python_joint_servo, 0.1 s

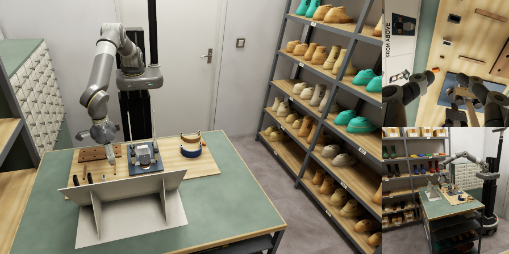R joints 15 53 1 64 -20 76 132, 732 -162 170, -2 5 -100, -98 -20 1, 36, tips 0 -31 176, 30 125 157, 0 29 178, -30 124 157. Torso joints 863. Base. Camera 1594 -71 858, -80 25 -55, 27 96 4
arm.servo_j([0.264, 0.923, 0.018, 1.121, -0.341, 1.332, 2.299])
arm.gripper.move(0.036)
arm.move_thumb(0.000, -0.031, 0.176)
arm.move_index(0.030, 0.125, 0.157)
arm.move_middle(0.000, 0.029, 0.178)
arm.move_ring(-0.030, 0.124, 0.157)
torso.move(0.863)
base.move(0.000, 0.000, 0.000)

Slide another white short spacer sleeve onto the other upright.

arm.servo_j([0.269, 0.986, -0.025, 1.119, -0.302, 1.221, 2.452])
arm.move_thumb(0.000, -0.031, 0.175)
